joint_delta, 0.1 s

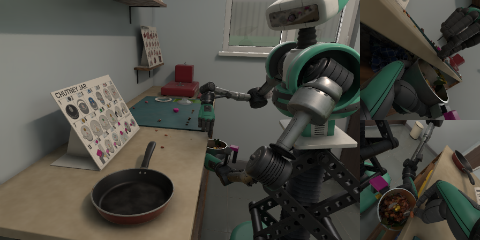R joints 24 44 -26 117 79 -85 -55, 376 -132 814, 0 0 -100, -10 99 0, 0, tips 15 38 124, 16 56 125, 7 43 74, -10 40 66, -22 39 60. L joints 40 27 -96 83 57 31 70, 341 -137 720, -20 -98 -6, -98 20 0, 96, tips 11 8 124, 21 -112 120, 3 -107 125, -13 -103 122, -28 -101 104. Torso joints 226. Base. Camera 342 967 1244, 15 -94 -32, -99 -17 3

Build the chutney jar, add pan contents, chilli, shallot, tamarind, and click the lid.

R500500500501500500500500t499499500i500499500m500500500r500500500l500500500 L500501501503501498499491t504466503i500518505m501516501r501505501l500500501 B500500500
